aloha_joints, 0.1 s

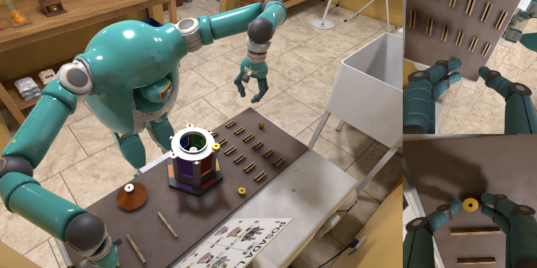R joints 69 71 -36 82 80 -99 -157, 542 -406 31, -1 0 -100, -100 1 1, 34, tips 0 -26 146, 12 25 146, -12 25 147. L joints 111 81 -64 117 -68 100 -97, 413 226 202, 0 1 -100, -95 -32 0, 26, tips 0 22 146, 12 -21 146, -12 -21 146. Torso joints 428. Base. Camera 847 -362 777, -51 44 -74, 65 76 0
[1.945, 1.408, -1.121, 2.042, -1.194, 1.740, -1.690, 0.21, 0.000, 0.022, 0.146, 0.012, -0.021, 0.146, -0.012, -0.021, 0.146, 1.200, 1.240, -0.628, 1.429, 1.392, -1.724, -2.741, 0.27, 0.000, -0.026, 0.146, 0.012, 0.025, 0.146, -0.012, 0.025, 0.147, 0.428, 0.000, 0.000, 0.000]

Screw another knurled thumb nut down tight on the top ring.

[1.945, 1.408, -1.122, 2.042, -1.194, 1.740, -1.690, 0.21, 0.000, 0.022, 0.146, 0.012, -0.021, 0.146, -0.012, -0.021, 0.146, 1.199, 1.240, -0.628, 1.429, 1.391, -1.724, -2.741, 0.22, 0.000, -0.020, 0.146, 0.012, 0.020, 0.146, -0.012, 0.019, 0.147, 0.428, 0.000, 0.000, 0.000]
